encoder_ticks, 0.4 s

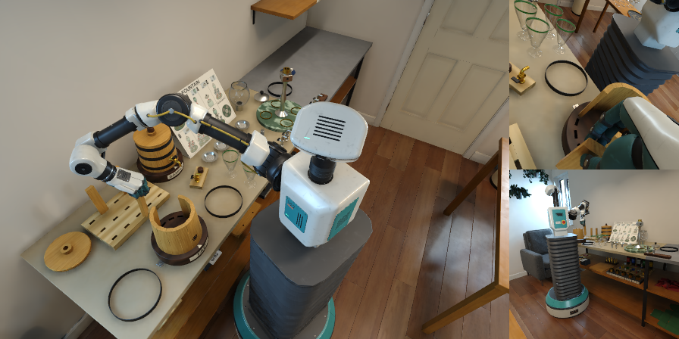R joints -42 133 62 -32 100 20, 396 -471 1033, -4 -16 -99, -78 62 -7, 9, tips 16 35 124, 21 59 125, 3 59 125, -10 40 66, -22 39 60. Torso joints 307. Base. Camera 491 276 1857, -44 -51 -74, -78 63 3
1573,3563,2758,1684,3182,2270,9,16,35,124,21,59,125,3,59,125,-10,40,66,-22,39,60,307,0,0,2048

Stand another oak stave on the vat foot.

1658,3470,2850,1736,3113,2577,0,16,46,121,20,52,123,4,54,123,-10,40,66,-22,39,59,307,0,0,2048
